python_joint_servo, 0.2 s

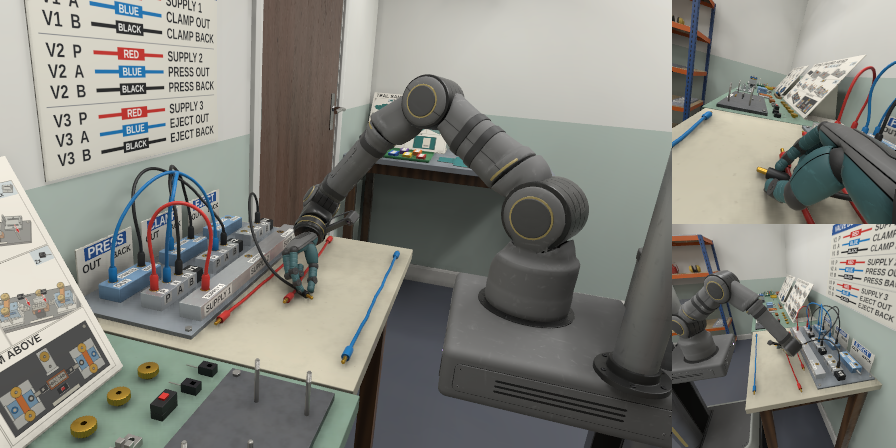R joints 27 50 8 93 51 79 -106, 431 30 15, -39 49 -78, 45 84 30, 5, tips 13 27 103, 13 53 105, 6 37 60. Torso joints 483. Base. Camera 173 791 402, 25 -92 -31, -96 -29 7
arm.servo_j([0.466, 0.872, 0.133, 1.622, 0.896, 1.386, -1.844])
arm.gripper.move(0.005)
arm.move_thumb(0.013, 0.027, 0.103)
arm.move_index(0.013, 0.053, 0.105)
arm.move_middle(0.006, 0.037, 0.060)
torso.move(0.483)
base.move(0.000, 0.000, 0.000)

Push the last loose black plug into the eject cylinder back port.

arm.servo_j([0.465, 0.871, 0.133, 1.619, 0.895, 1.386, -1.841])
arm.gripper.move(0.006)
arm.move_index(0.013, 0.054, 0.105)
